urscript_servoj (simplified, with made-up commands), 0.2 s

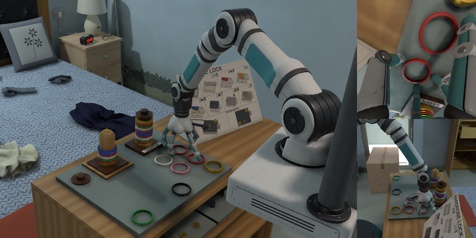R joints 25 61 83 0 35 -80, 602 -249 33, 0 0 -100, 57 82 0, 77, tips 0 -46 147, 113 -37 129, 28 38 147, -28 38 147, -112 -36 130. Torso joints 771. Base. Camera -166 942 908, 49 -74 -47, -82 -57 5
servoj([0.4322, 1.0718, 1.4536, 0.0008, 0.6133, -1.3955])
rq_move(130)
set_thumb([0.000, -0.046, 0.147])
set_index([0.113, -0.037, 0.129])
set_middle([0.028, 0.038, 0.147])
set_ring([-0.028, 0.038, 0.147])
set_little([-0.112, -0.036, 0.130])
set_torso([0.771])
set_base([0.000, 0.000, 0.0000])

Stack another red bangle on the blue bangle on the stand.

servoj([0.4323, 1.0771, 1.4513, 0.0007, 0.6084, -1.3955])
rq_move(149)
set_thumb([0.000, -0.040, 0.147])
set_index([0.113, -0.037, 0.130])
set_middle([0.024, 0.033, 0.147])
set_ring([-0.024, 0.033, 0.147])
